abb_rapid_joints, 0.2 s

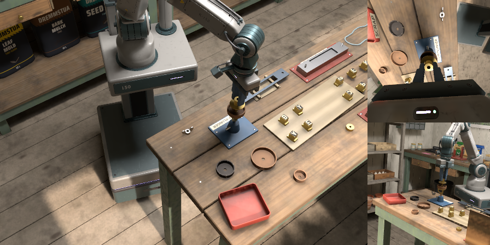R joints 5 28 47 94 -22 68 -57, 503 242 977, 0 -1 -100, -97 -24 0, 21. Torso joints 428. Camera 1253 -134 1890, -60 16 -78, 26 97 0
MoveAbsJ [5.4,27.8,47.0,94.4,-22.3,67.8,-56.8], vmax, fine, tool0;
g_MoveTo 20.9;
Set_torso [428.3];

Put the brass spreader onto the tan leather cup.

MoveAbsJ [5.3,28.0,46.8,94.8,-22.5,67.1,-56.6], vmax, fine, tool0;
g_MoveTo 0.0;
